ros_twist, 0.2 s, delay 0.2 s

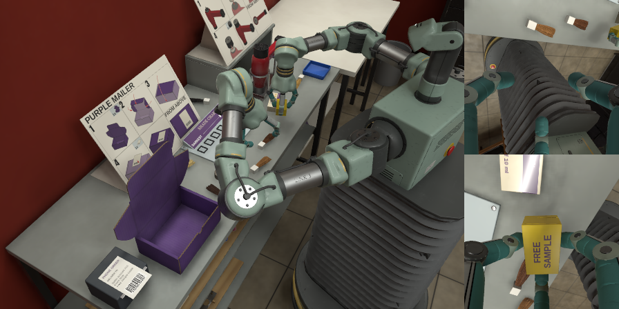R 508 24 879, 0 -1 -100, -98 -19 0, 44, tips 0 -29 147, 25 15 147, -28 16 147. L 330 322 1041, 0 -44 -90, 87 -45 22, 72, tips 0 43 146, 38 -22 147, -38 -22 147. Base. Camera -301 997 1849, 53 -48 -70, -67 -75 0

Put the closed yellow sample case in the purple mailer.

right_twist: {linear: {x: -0.196, y: 0.001, z: 0.128}, angular: {x: 0.00, y: 0.00, z: 0.00}}
right_gripper: {position: 0.029}
right_thumb: {thumb_x: 0.000, thumb_y: 0.000, thumb_z: 0.000}
right_index: {index_x: 0.000, index_y: 0.000, index_z: 0.000}
right_middle: {middle_x: 0.000, middle_y: 0.000, middle_z: 0.000}
left_twist: {linear: {x: 0.000, y: 0.000, z: 0.000}, angular: {x: 0.00, y: 0.00, z: 0.00}}
left_gripper: {position: 0.071}
left_thumb: {thumb_x: 0.000, thumb_y: 0.000, thumb_z: 0.000}
left_index: {index_x: 0.000, index_y: 0.000, index_z: 0.000}
left_middle: {middle_x: 0.000, middle_y: 0.000, middle_z: 0.000}
cmd_vel: {linear: {x: 0.000, y: 0.000}, angular: {z: 0.00}}
